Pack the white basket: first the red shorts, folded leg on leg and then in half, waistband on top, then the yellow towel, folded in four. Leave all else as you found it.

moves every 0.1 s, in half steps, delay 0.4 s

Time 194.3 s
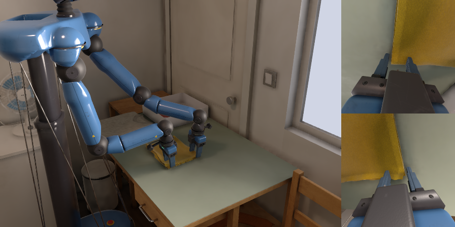C524 R498734611507597522551515415046e418683572 L532734633492599513449485585049e463655652

hold
hold
R500500500
L501500503
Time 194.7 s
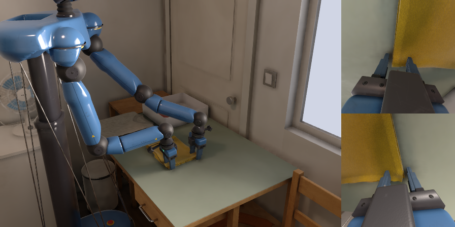C524 R498736611507597522550516415046e418683572 L532736633492599513449485585049e465653651

R502502501 L501502503
hold
hold
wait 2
L500504500
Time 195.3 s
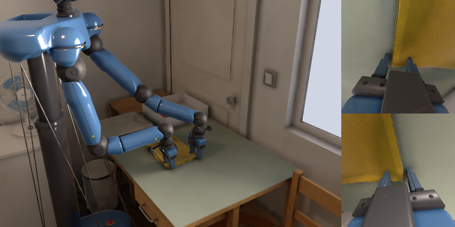C524 R498736611507597522550516415046e418683572 L532737633492599513449485585049e465653651

R500502500
hold
R500502500 L499504502
L499506502
R499504502500500500496 L499506502500500500493
hold
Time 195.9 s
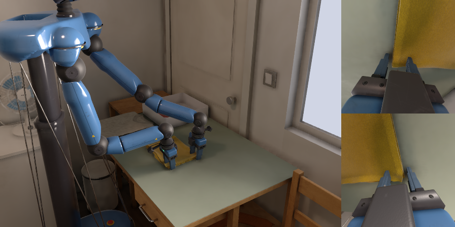C524 R498736611507597522550516415046e418683572 L532737633492599513449485585049e466652651

R498504504500500500489 L498506504499500502487
R497504505 L497506505
R497504505500500500493 L497506505500500500487
L496506505
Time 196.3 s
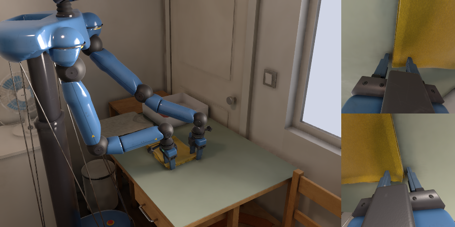C524 R498736611507597522551515415047e418683572 L532737633493599513449485585049e466652651

R498504504502500501494 L496504505500500500493
R498504504 L496506505
R498504504500500500494 L498506504500500500493
L497506505
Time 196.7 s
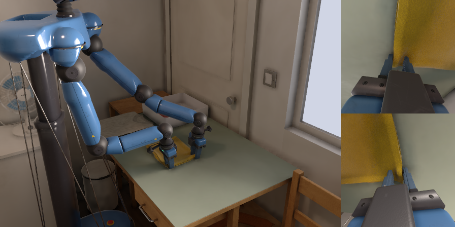C524 R497737611508597522551515415029e418683572 L532737634492599513449485585030e465653651

R499506502500500500493 L499508502500500500493
L499506502
R499506502499500502495 L499506502497500501493
hold
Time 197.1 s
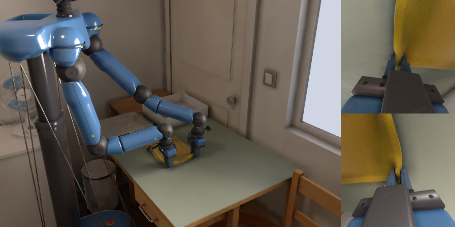C524 R497737612507597522551516415018e418683572 L531737635492599514449484585018e464654652

R498508504500500500494 L499508502500500500495
R498506504500500500494 L498506504500500500495
R498506504500500500495 L498506504500500500495
R498506504500500500495
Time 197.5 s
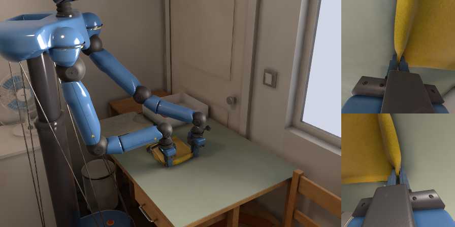C524 R497737613507597522551516415011e418683572 L531737635492599513449484585010e464655652

R498506504500500500495
hold
R499504502
hold
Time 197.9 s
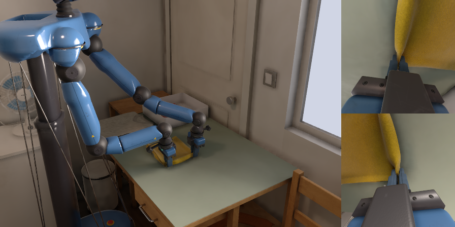C524 R496737613507597522551516415009e418683572 L531737635492599514449484585009e463655652

hold
L498506504
hold
hold
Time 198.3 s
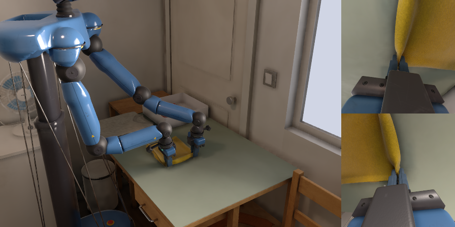C524 R496736613507597522551516415009e418683572 L531737636492599514449484585009e463655652

R498496504 L498496504497500501500
R497488505498500499500 L497488505496500500500
R496482507 L496482507
R496478507496500498500 L495476506496500498500
R496474507 L495470506495500497500
R494472508499500497500 L494470508494500499500
R493472510499500497500 L494472508494498499500
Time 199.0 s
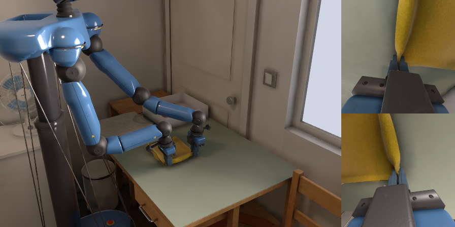C524 R496735614508597522551515415007e417683572 L530736636492599512449485585008e462657654

R492474512496500498500 L493474510495498497500
R493474514497500496500 L493474514495498497500
R492476516497500496500 L492476516492498498500
R489476519 L489476519490498497500
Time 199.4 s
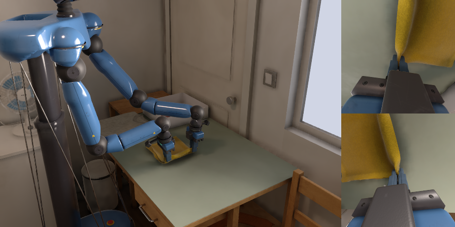C524 R495730615509598520551513415007e417683573 L529730638493599509449489585008e457662656

R487476522497500496500 L486476520491498496500
R482476527497500496500 L483476525491498496500
R481476531497500496500 L482476529489498495500
R480478532497500496500 L482478533489496495500
